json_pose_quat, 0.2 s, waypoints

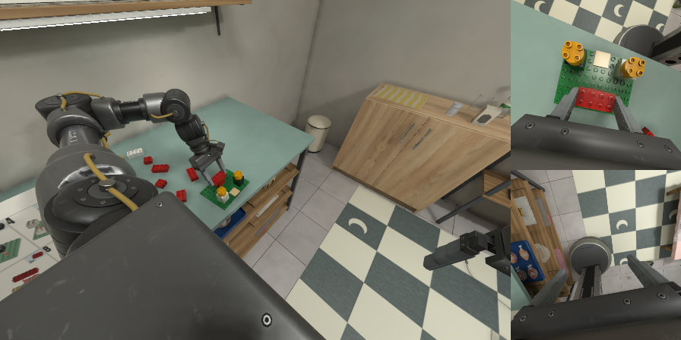R 348 -154 273, 0 0 -100, 0 -100 0, 110. L 350 460 51, 5 -36 -93, -99 -11 -1, 62. Base. Head 40 47. Camera 111 74 563, 52 43 -74, 64 -77 1
{"right": {"position": [0.348, -0.154, 0.273], "rotation": [0.001, 1.000, 0.000, 0.001], "gripper": 0.110}, "left": {"position": [0.350, 0.460, 0.051], "rotation": [0.119, 0.730, -0.658, 0.139], "gripper": 0.062}, "base": [0.000, 0.000, 0.000], "head": [0.698, 0.819]}

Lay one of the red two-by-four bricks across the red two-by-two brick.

{"left": {"position": [0.349, 0.459, 0.046], "rotation": [0.118, 0.731, -0.658, 0.139], "gripper": 0.053}}
